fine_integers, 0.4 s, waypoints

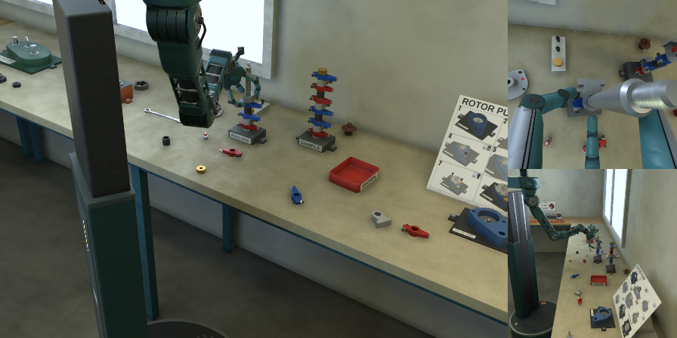R 450 448 165, 58 13 -81, 6 -99 -11, 54, tips 0 -36 152, 30 18 153, -30 18 152. Base. Camera -292 -1254 1037, 35 77 -53, 91 -40 2
44989,44784,16466,-28714,-347,-9235,5425,0,-3595,15241,3042,1756,15252,-3048,1760,15249,0,0,0

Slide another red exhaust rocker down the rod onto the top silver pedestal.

43945,44399,17214,-28726,-348,-9221,5608,0,-3637,15268,3096,1814,15205,-3199,1827,15285,-4,0,0
